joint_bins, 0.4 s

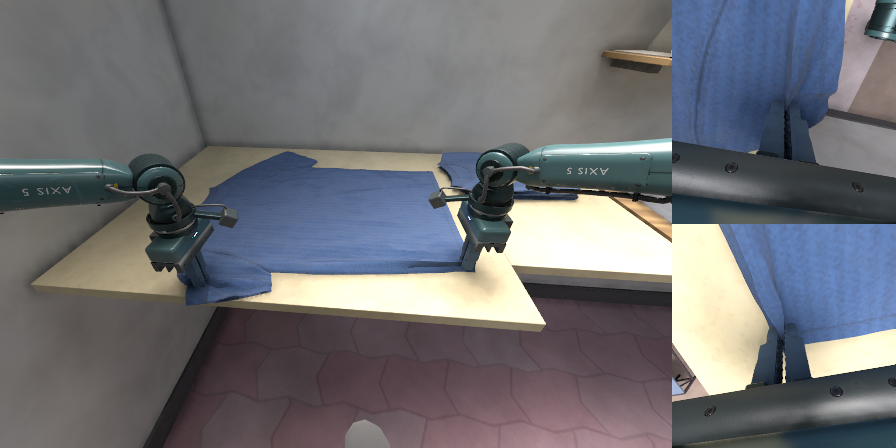R joints 110 33 -126 82 -69 70 -51, 536 -220 799, -1 -1 -100, 100 1 -1, 5. L joints 115 57 -125 106 -80 74 -47, 443 298 798, 0 -1 -100, -100 -1 0, 3. Torso joints 246. Base. Head 5 37. Camera 116 8 1188, 80 7 -60, 9 -100 0

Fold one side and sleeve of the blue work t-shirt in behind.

130 141 133 152 117 129 143 16 123 143 139 146 118 136 137 1 129 128 128 128 128 128
